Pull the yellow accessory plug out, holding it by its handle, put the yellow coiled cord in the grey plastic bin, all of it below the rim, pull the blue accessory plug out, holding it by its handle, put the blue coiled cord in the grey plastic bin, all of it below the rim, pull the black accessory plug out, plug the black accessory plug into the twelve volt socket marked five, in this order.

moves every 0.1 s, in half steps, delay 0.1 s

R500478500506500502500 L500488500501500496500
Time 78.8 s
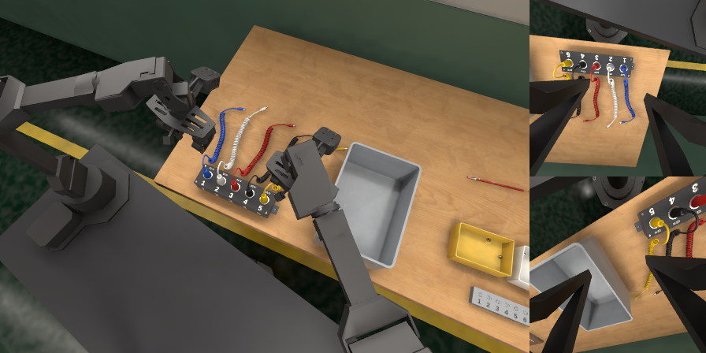C567 R514658302500600499419501559066 L455644330499600500419499559066

R492478497514500498500 L486486499
R483480492525498494495 L467482500500500493500
R468482489537498488500 L450480500
R458476483548494483496 L444472501501500488500
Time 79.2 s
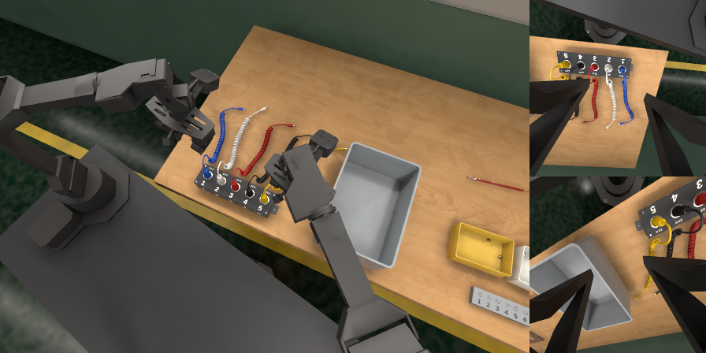C567 R513661302503600502419502559061 L453645330498600500419498559066

R450478483553494480500 L454472501
R449482482553492480497
R448486483553490480500
R449486484553490480497 L489480502
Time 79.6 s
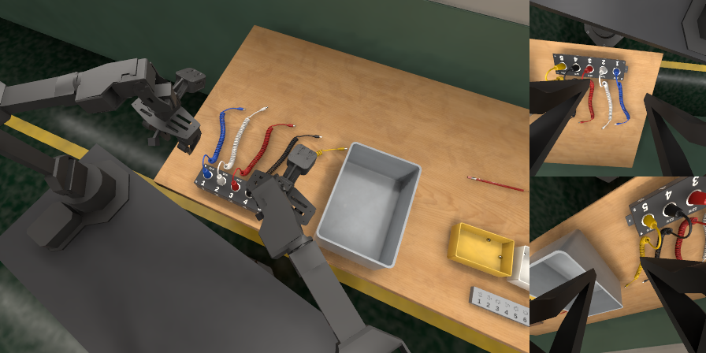C567 R506665300515596523418499557054 L447644330500600500419500559066

R451498486552490477500
R451514486548488473497
R451522486546488472500
R449518484545488474497
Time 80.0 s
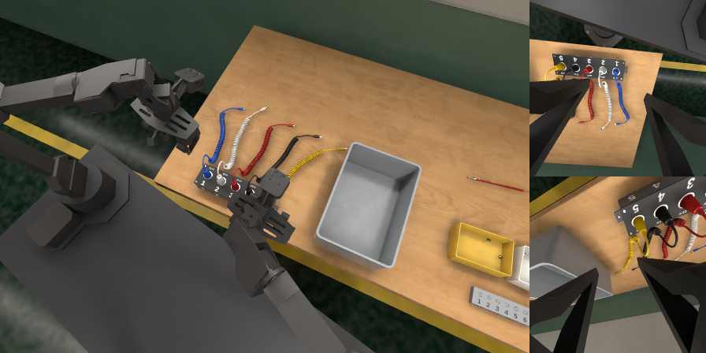C567 R499670298527585545416498554048 L447644330500600500419500559066

R448516483545488474500
R448520483546488472500
R451524486546490469500
R454528491546490469496
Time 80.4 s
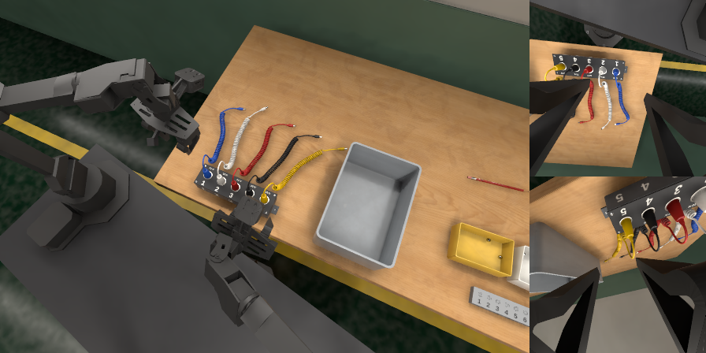C567 R492673295536567565414498550045 L447644330500600500419500559066

R464534501543490472500
R474540511539490474500
R487544520534492478500
R501542528526494482500
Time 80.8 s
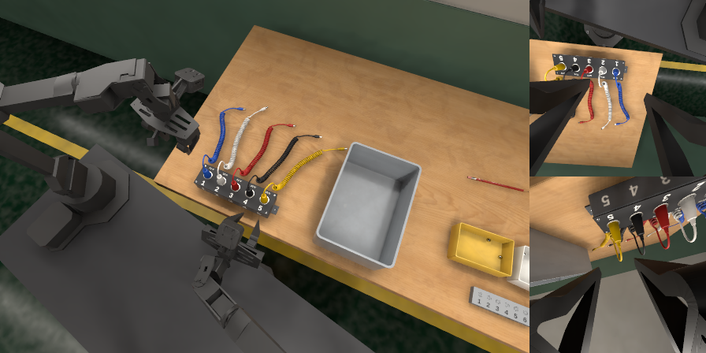C567 R487680295541546579411499546041 L447644330499600500419500559066

R507532528520496487500
hold
R508504513
R505496506
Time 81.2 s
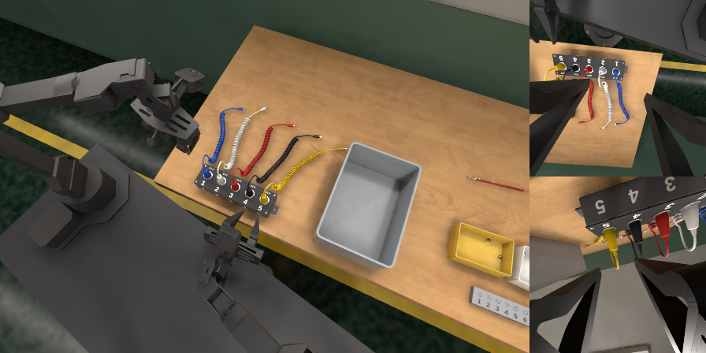C567 R487686299541536583410501544041 L447644330499600500419500559066

hold
hold
R512506524502500501500
R521520546503500502497
R531536566502500504500
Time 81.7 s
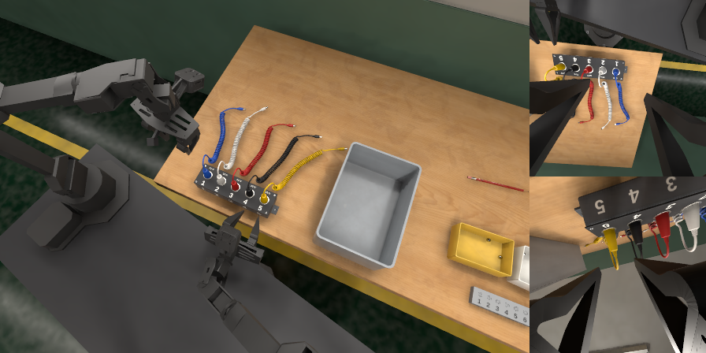C567 R487686299542536584410501544041 L447644330499600500419500559066

R536540575502502504497
R534536571
R532530564502502504497
R525520556503500502500
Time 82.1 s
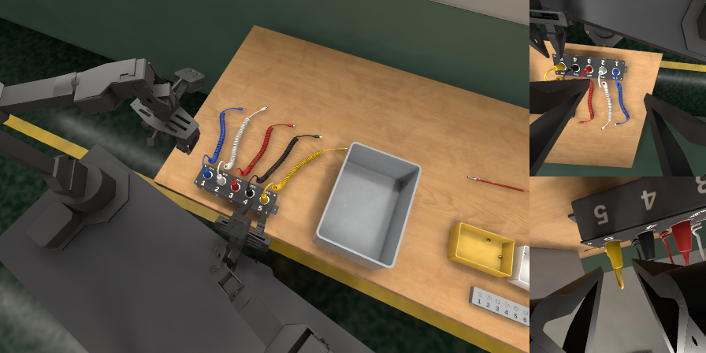C567 R493693308542537583411501545036 L447644330499600500419500559066

R518512549
R510504537
hold
hold
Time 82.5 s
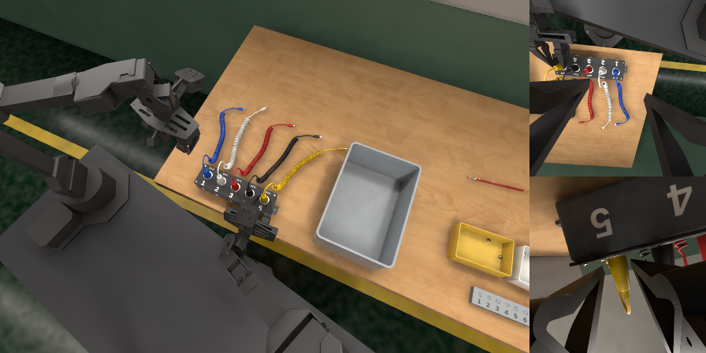C567 R497698315542537583411501545033 L447644330499600500419500559066

hold
hold
R496486509503500502467
hold
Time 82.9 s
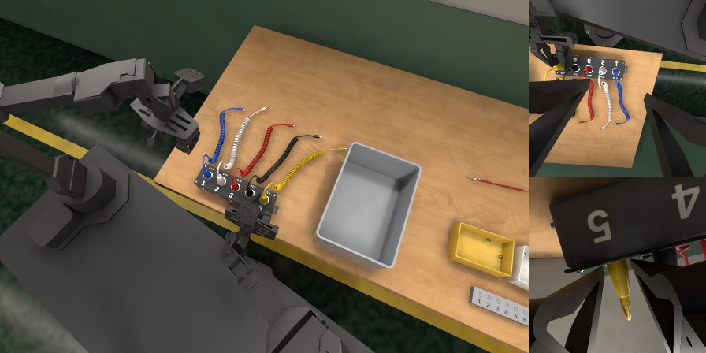C567 R497699316542537583411501545030 L447644330499600500419500559066

R500486507
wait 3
R492444514511502506500
R486408519518502509500
R483396520518506509500
R484390518518508509500
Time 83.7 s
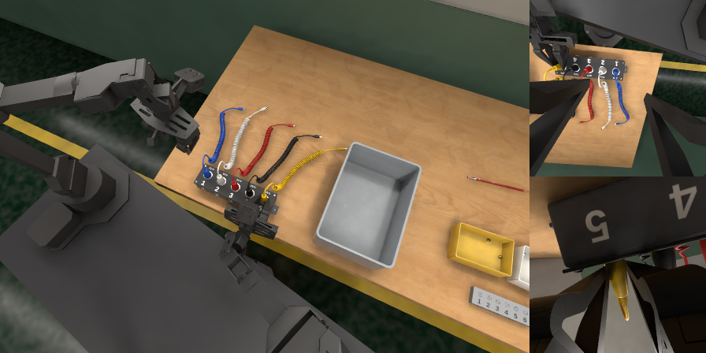C567 R497698316542538582411501545019 L447644330500600500419500559066

R484388515517512508500
R485392514516512509500
R487398510514516508500
R490404507510516507500
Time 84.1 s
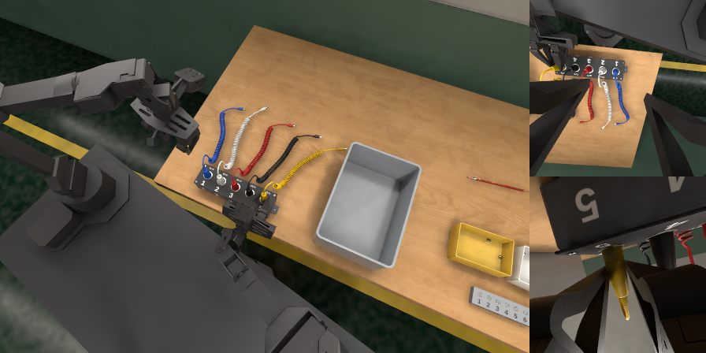C567 R497695316548538579414501551019 L447644330500600500419500559066

hold
R489430504
hold
R491440506510502507500
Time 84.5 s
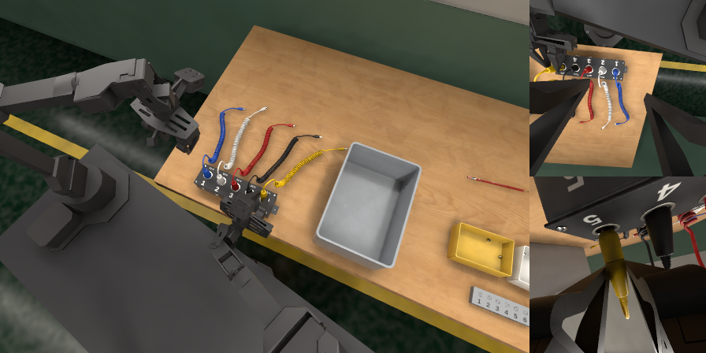C567 R497691316553538576417501556019 L447644330500600500419500559066

hold
hold
hold
hold
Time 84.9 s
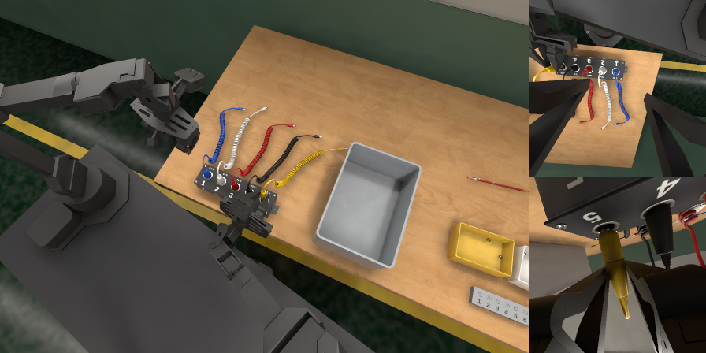C567 R497691315553538576418501557019 L447644330500600500419500559066

hold
R494416511508494506500
R501386516508488506500
R505344524509480504500
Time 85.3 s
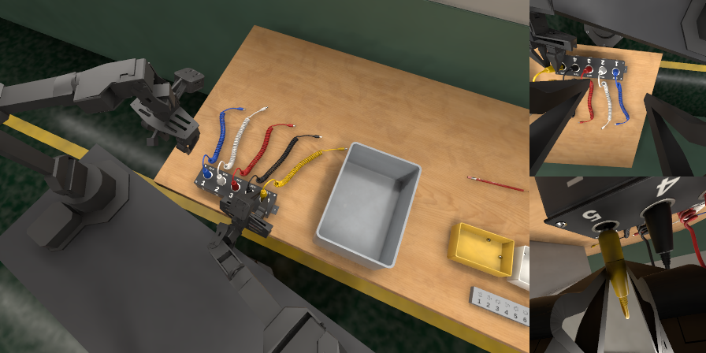C567 R496689316553538576417502556019 L447644330500600500419500559066

R511316528512474507500
R510298530515474506500
R509290524517476508500
R508286519517480508500
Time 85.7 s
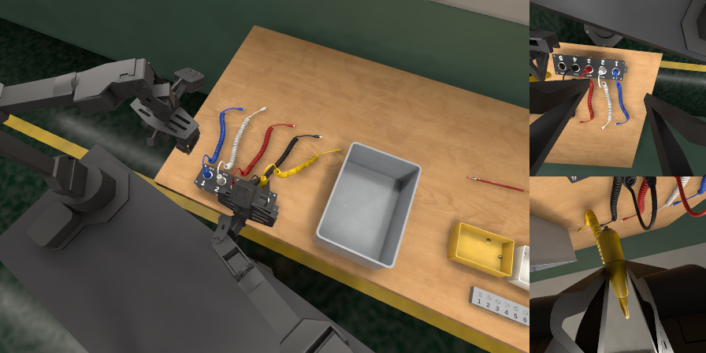C567 R497671319543537582411502546019 L447644330500600500419500559066

R510284513518484509500
R512280511518486509500
R513280510520486510500
R514280508518484509500
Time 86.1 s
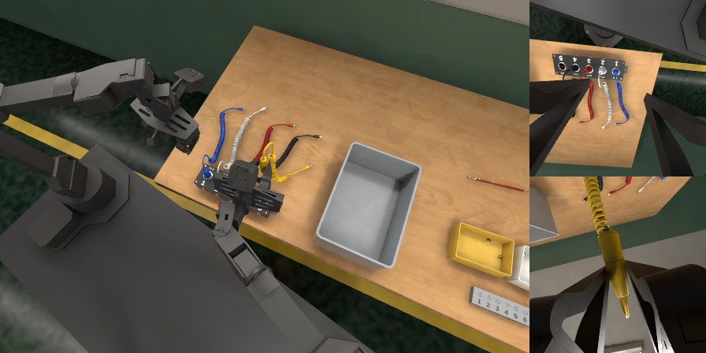C567 R498648322535535587407501537019 L447644330500600500419500559066

R515280506521484508500
R518280503520486507500
R518280499521486508500
R526282492520486507500
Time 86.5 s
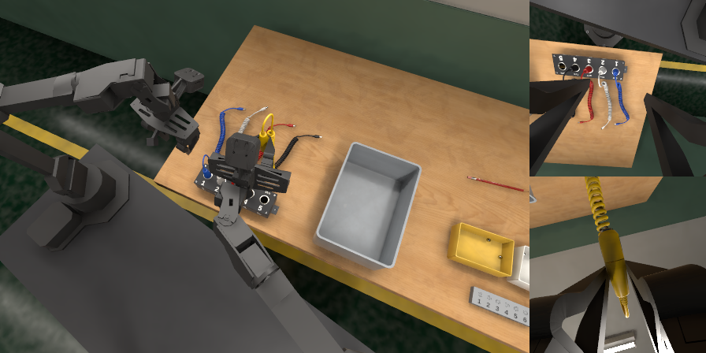C567 R498625325528531591404501529019 L447644330500600500419500559066

R536284482520488507500
R560292467517490508500
R583306450514492508500
R607340428510496510500
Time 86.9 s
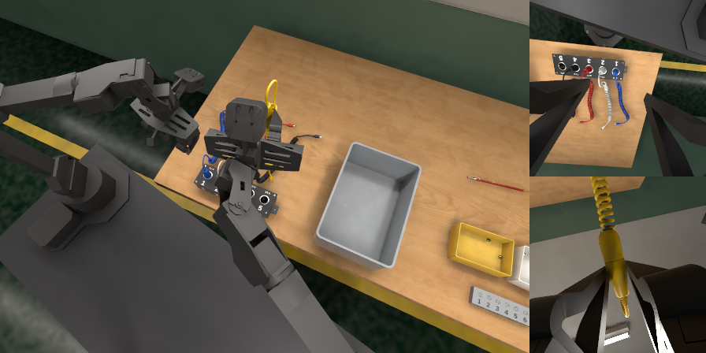C567 R501603325522528593402501522019 L447644330500600500419500559066

R625372411506498509500
R634408398503502510500
R637436395501504508500
R637454395500506507500
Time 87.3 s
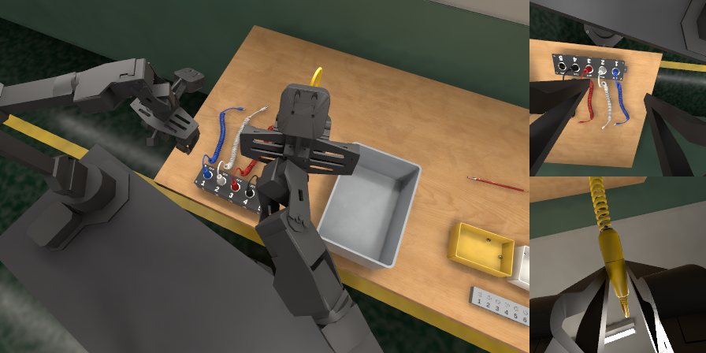C567 R517590315520531593402499521019 L447644330500600500419500559066

R637464395501506506500
R635466394499506504500
R631466396501506506500
R622466401501504506500
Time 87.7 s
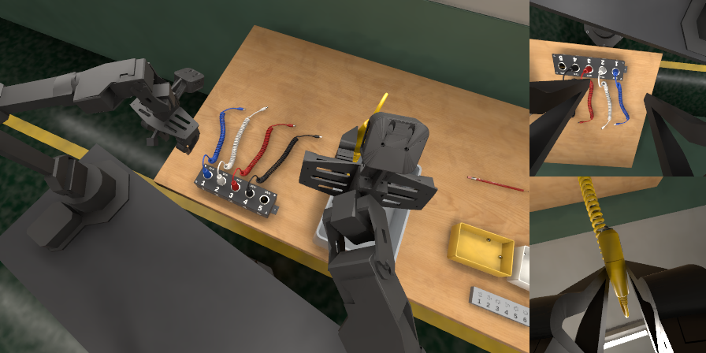C567 R536589302522535591403499524019 L447644330500600500419500559066

R609468412501504506500
R589472425502504504500
R570474437
R545474454
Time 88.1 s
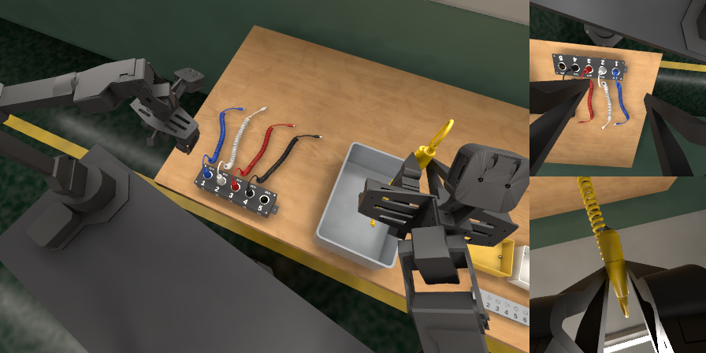C567 R552588292524539589404498527019 L447644330500600500419500559066

hold
hold
hold
R505476484507500500500
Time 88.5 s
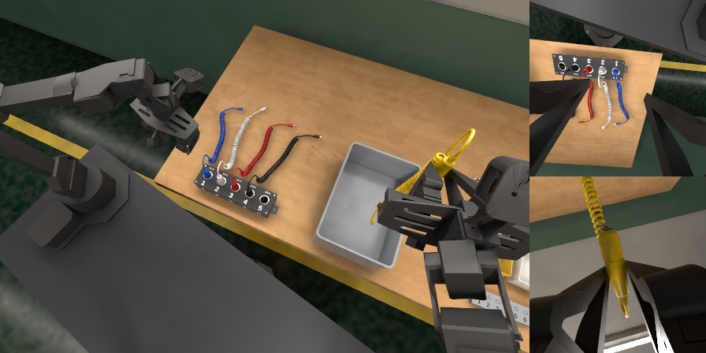C567 R556588289524539589404498527019 L447644330500600500419500559066

hold
hold
hold
hold
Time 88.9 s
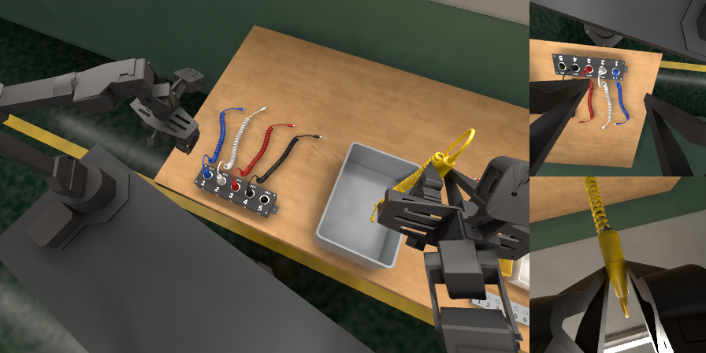C567 R556588289524539589404498527019 L447644330500600500419500559066

hold
hold
hold
R498522486492500507500
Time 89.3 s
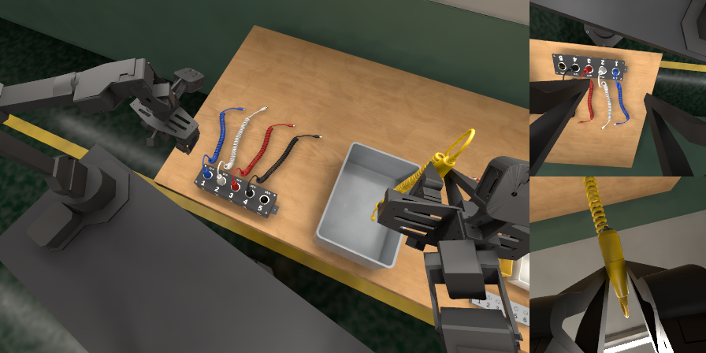C567 R556588289524539589404498527019 L447644330500600500419500559066

R491568488476502512500
R491610486462504517500
R493630482456506519500
R494642485451506518500
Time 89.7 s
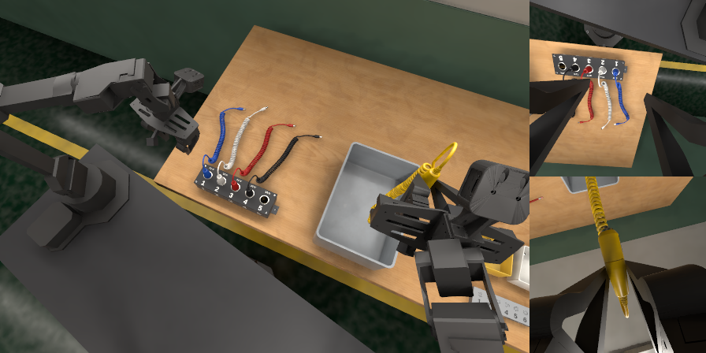C567 R554599287522551583404496528019 L447644330500600500419500559066

R494646485450504517500
R491648488450504517500
R490652493450504517500
R496654499451504518500
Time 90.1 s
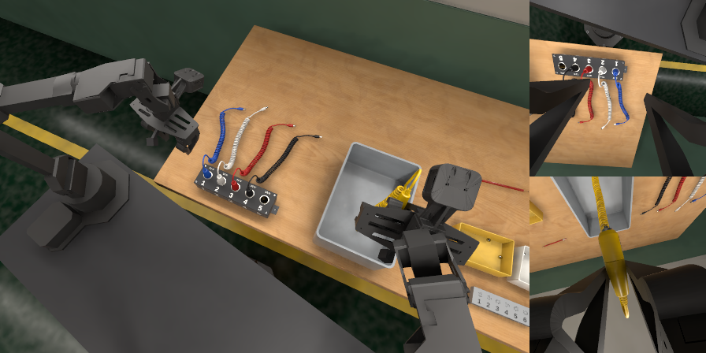C567 R553621286518573566405494532019 L447644330500600500419500559066

R501654508451504518500
R509646522454506518500
R515640534457506518500
R526636549458506519500
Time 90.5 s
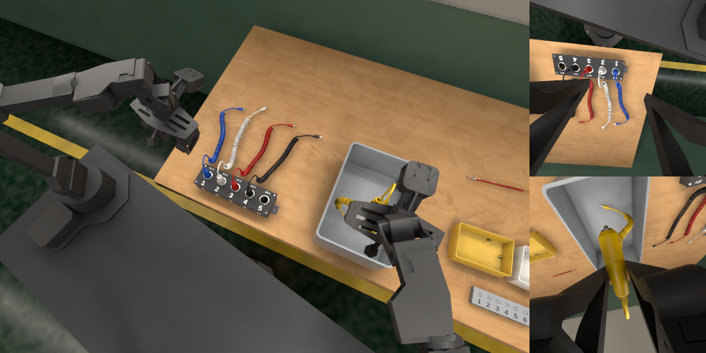C567 R552644287511589545407494535019 L447644330500600500419500559066

R533628565458506519500
R543618580461506518500
R548612586462504517500
R550608590465504516500
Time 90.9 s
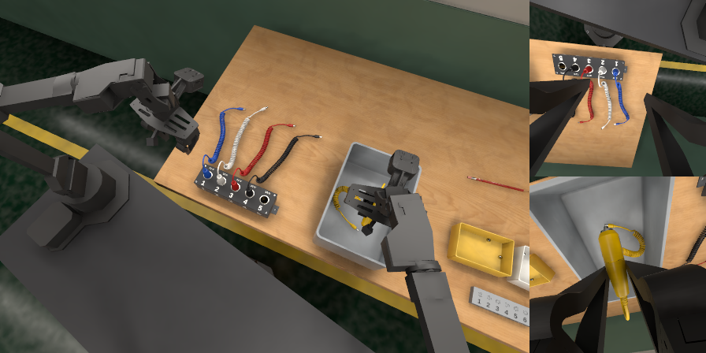C567 R557665296504597523408494539019 L447644330500600500419500559066

R549606587469504514500
R544606578476504512500
R536606562484502508500
R524606541491502506500
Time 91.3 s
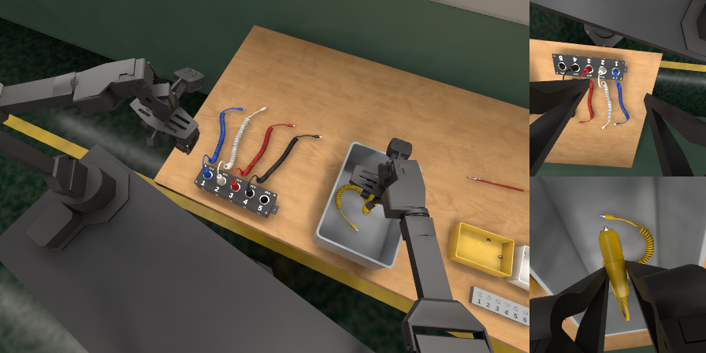C567 R564683308497600505409495542019 L447644330500600500419500559066

R513602522495502504500
R506588515
R503570512
R502546507
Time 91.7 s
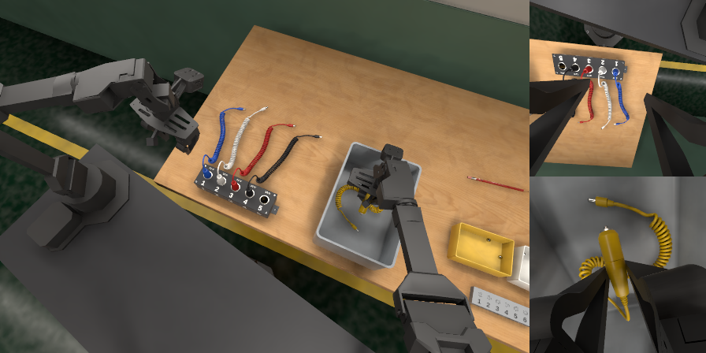C567 R566699312495600501410495542019 L447644330500600500419500559066

R502522504501500498537
hold
hold
R500496503
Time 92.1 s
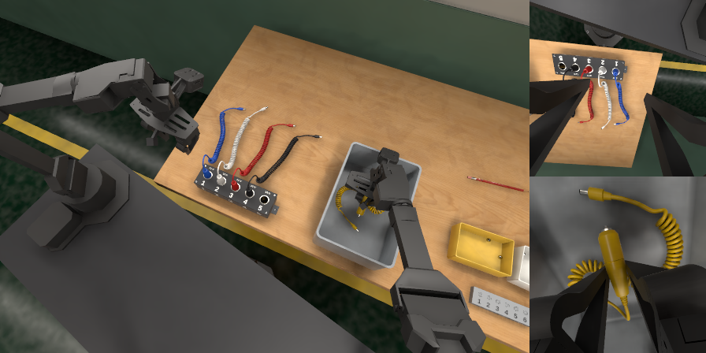C567 R566704312495600501410495542019 L447644330500600500419500559066

hold
hold
hold
hold
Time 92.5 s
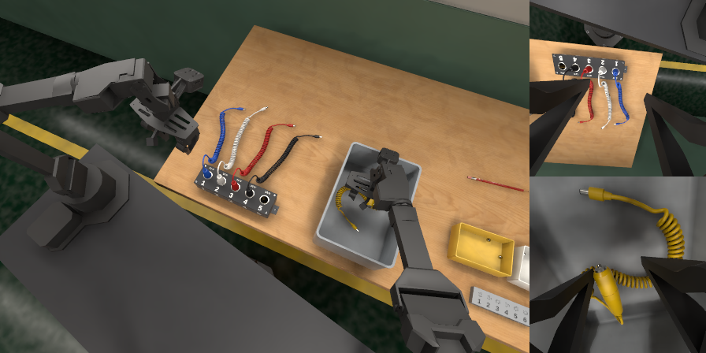C567 R566704312495600501410495542056 L447644330500600500419500559066

hold
hold
hold
hold
